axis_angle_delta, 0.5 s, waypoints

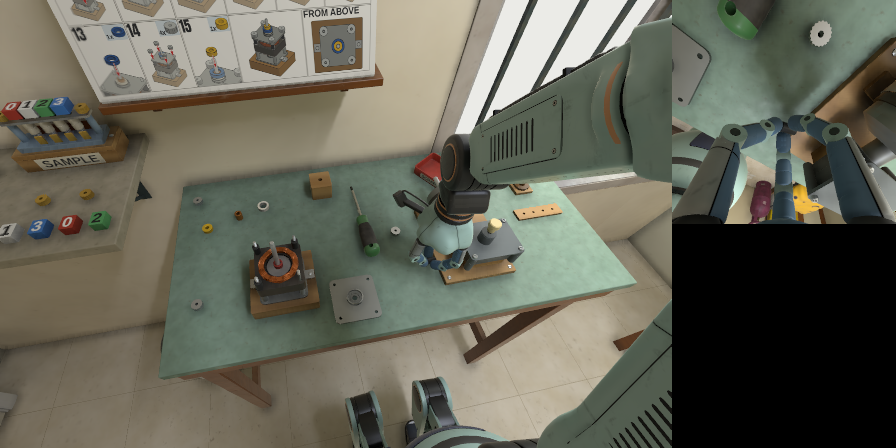R 311 -42 41, -1 0 -100, 16 -99 0, 9, tips 0 -11 146, 13 7 147, -11 6 147. Base. Camera 55 196 571, 57 -12 -81, -20 -98 0

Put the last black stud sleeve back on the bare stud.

position: -2.0 -4.7 9.0; rotation: 0.96 -0.05 -0.26 14.3; gripper: 0.0; thumb: 0.0 0.0 0.0; index: -0.2 -0.1 -0.1; middle: 0.3 -0.1 -0.1
base: 0.1 0.0 0.0
